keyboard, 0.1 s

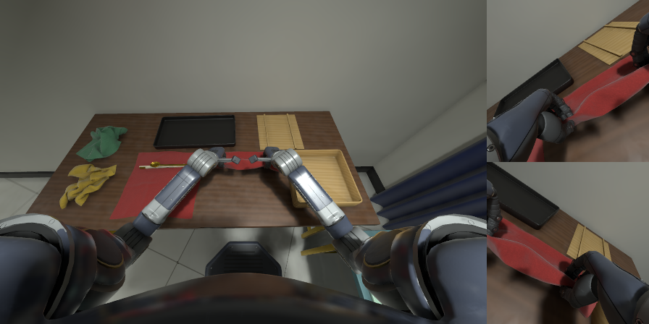R 102 626 390, -10 99 3, 1 -2 100, 11, tips 16 35 123, 21 62 125, 4 61 125, -13 59 122, -27 60 109. L -92 628 388, 10 99 2, 0 2 -100, 0, tips 16 -42 122, 21 -57 124, 4 -58 125, -13 -60 121, -27 -57 109. Base. Head 0 57. Camera 674, 0 84 54, 100 0 0

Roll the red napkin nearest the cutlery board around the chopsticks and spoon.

R> r2 s5 x11 L> r3 s4 x1 thumb 0 -1 0 middle 0 2 0
